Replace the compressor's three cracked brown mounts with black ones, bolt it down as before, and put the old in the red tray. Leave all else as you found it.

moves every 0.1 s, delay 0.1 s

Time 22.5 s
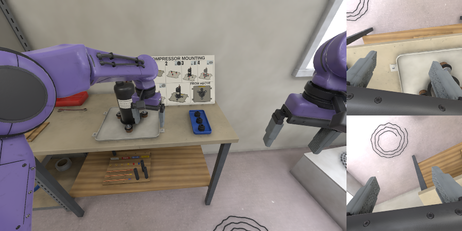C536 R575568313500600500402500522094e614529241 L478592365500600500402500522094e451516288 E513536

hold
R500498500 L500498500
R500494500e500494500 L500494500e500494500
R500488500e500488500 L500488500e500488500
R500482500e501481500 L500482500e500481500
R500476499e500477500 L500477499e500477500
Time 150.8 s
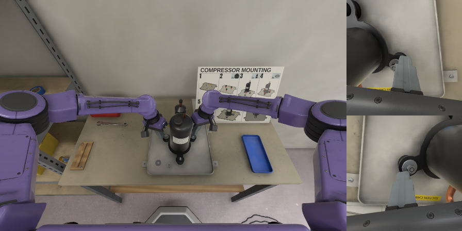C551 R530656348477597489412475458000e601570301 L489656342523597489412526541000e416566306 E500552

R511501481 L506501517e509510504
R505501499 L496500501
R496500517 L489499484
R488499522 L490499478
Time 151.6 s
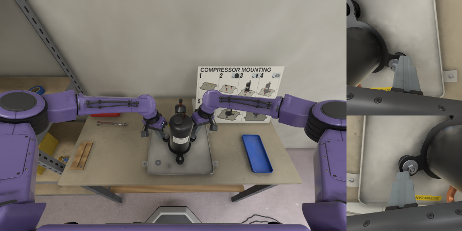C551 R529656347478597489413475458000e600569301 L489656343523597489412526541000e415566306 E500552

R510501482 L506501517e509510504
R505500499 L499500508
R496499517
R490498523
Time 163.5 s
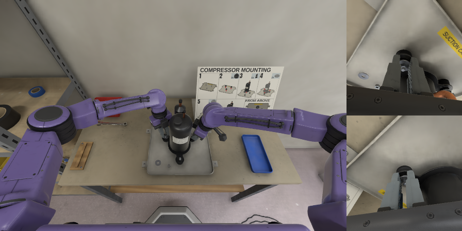C551 R529657342478597511454500411013e608575296 L492657345512597479586500551026e421581308 E500552

hold
L500499499500499500500
L499499499500485500500
L498500498500467500500
L497500497500452500500e477491493
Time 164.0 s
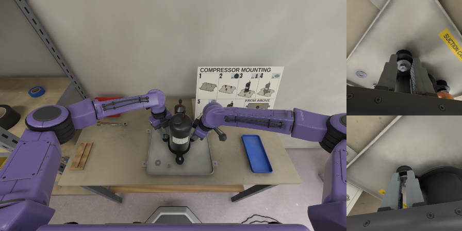C551 R529657342478597511454500411013e608575296 L492657345516597482575500566026e418579307 E500552

L497500496500447500500
L498499496500446500500e480487493
L499500496500446500500e484484494
L499499497500459500500e490488496
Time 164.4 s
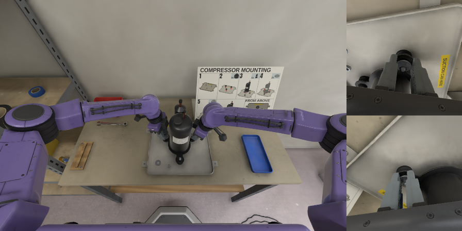C551 R529657342478597511454500411013e608574296 L491657344524597496517500599026e411574305 E500552

L500499498500478499474
hold
hold
hold
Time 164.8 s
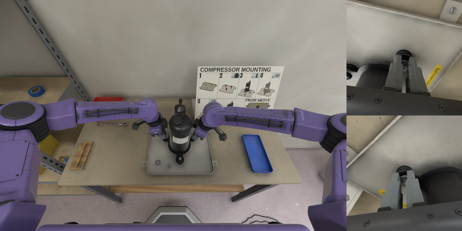C551 R529657342478597511454500411013e609574296 L491657343525597501498500600012e409573304 E500552

hold
L500500500500507500500
L500500501500516500500
L501500502500524501500
L501500502500527501500e508510503
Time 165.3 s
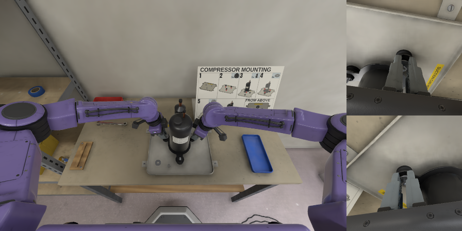C551 R529657342478597511454500411013e608574296 L491657343525597497510500600012e410574305 E500552

L501500502501528500500
R500500500500500500500 L501500499500491499500
L501500498
hold
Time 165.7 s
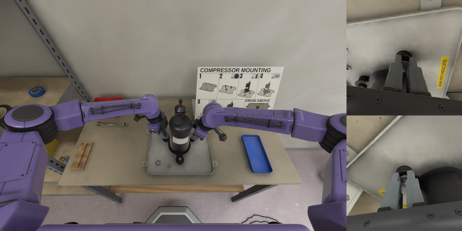C551 R529658342479597511454500411013e608575296 L490658344523597495520500598012e411574305 E500552

hold
hold
hold
hold
hold
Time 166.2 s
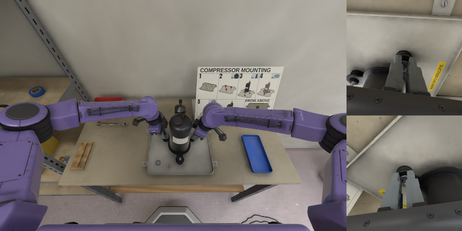C551 R529658342479597511454500411013e608575296 L490658344524597496514501599012e410574305 E500552

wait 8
L502500500500507500500
L503499500500513500500
L503499501500517500500
L500500500500496500500
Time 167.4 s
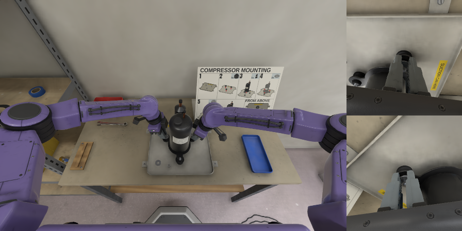C551 R529658342479597511454500411013e609575296 L490658344523597493525501597012e412575305 E500552

hold
hold
hold
L501500500
